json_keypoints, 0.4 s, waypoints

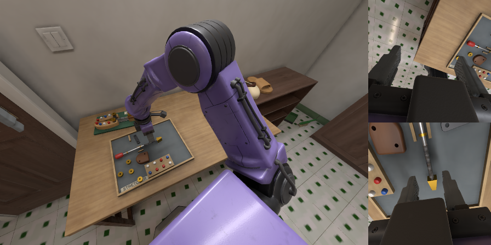R 501 -141 82, 0 -1 -100, 98 -21 0, 43. L 600 241 316, 0 0 -100, 0 -100 0, 94. Base. Head -39 49. Camera 111 -49 598, 51 -42 -75, -63 -78 0
{"right": {"points": [501.1, -140.4, 202.1, 470.1, -134.8, 82.1, 531.5, -147.7, 82.0]}, "left": {"points": [600.4, 240.5, 436.4, 600.4, 183.5, 316.4, 600.4, 297.5, 316.4]}, "base": [0.0, 0.0, 0.000], "head": [-0.681, 0.851]}

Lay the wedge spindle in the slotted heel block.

{"right": {"points": [508.2, -111.5, 181.8, 477.7, -104.9, 61.8, 539.0, -117.6, 61.8]}, "left": {"points": [600.4, 240.1, 436.5, 600.4, 183.1, 316.5, 600.4, 297.1, 316.5]}, "head": [-0.680, 0.851]}
